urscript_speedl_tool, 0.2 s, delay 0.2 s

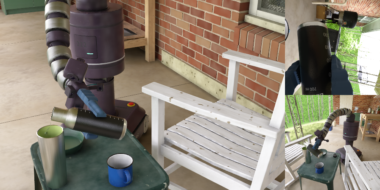R -141 554 1040, 52 14 -84, 35 -94 6, 70. Camera 1233, 0 42 91, 100 1 0

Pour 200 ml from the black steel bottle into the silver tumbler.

speedl(in_tool([-0.004, 0.002, 0.000, 0.00, 0.00, 0.00]), a=5)
rq_move(122)
